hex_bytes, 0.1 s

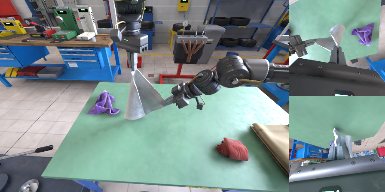R 102 392 384, -63 74 21, -29 3 -96, 3. L -45 209 405, 0 100 0, -82 0 58, 2. Base. Head 0 42. Camera 1381, 0 67 74, 100 0 0

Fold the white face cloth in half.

8377F97997EE85D7E3FFF8057DE81E7FC80487AFFF800800800800800
